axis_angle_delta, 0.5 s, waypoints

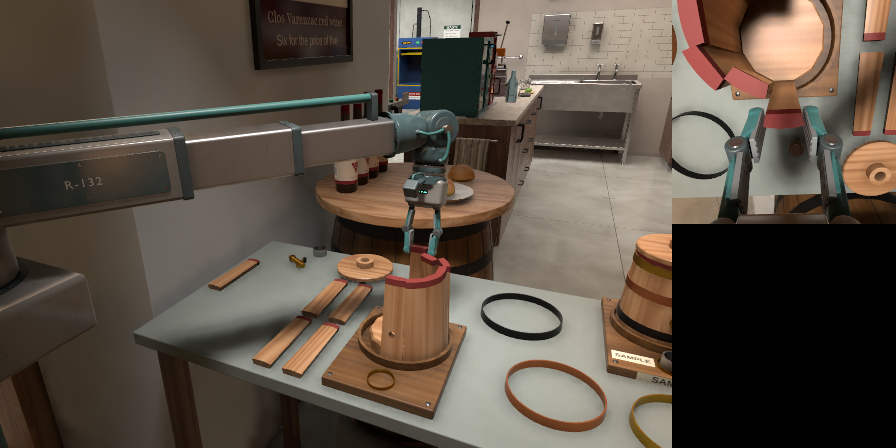R 593 -495 185, -22 1 -98, 1 100 1, 35. Base. Camera -225 -718 557, 84 42 -36, 44 -90 -2

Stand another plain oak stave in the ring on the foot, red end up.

position: 0.0 0.0 0.0; rotation: 0.16 -0.95 0.28 0.2; gripper: 4.8
base: 0.0 0.0 0.0
